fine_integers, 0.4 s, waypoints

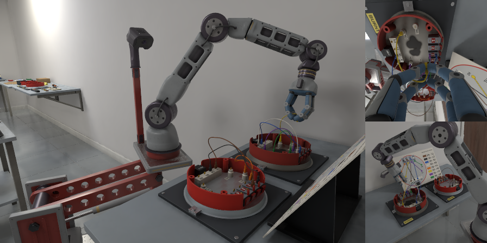R 733 -372 175, -34 -14 -93, 38 -93 0, 0, tips 18 -6 145, 18 8 145, -18 8 147, -18 -7 146. Base. Camera 23 -1037 414, 34 90 -27, 93 -36 -2
73285,-37223,17455,29602,5791,-5616,0,1775,-621,14491,1842,819,14490,-1842,847,14706,-1842,-734,14615,0,0,0

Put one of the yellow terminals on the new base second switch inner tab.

74188,-33699,19128,30735,5940,-1146,0,1808,3195,11361,1842,-4117,9740,-1842,808,14690,-1842,-754,14623,-12,-1,-3
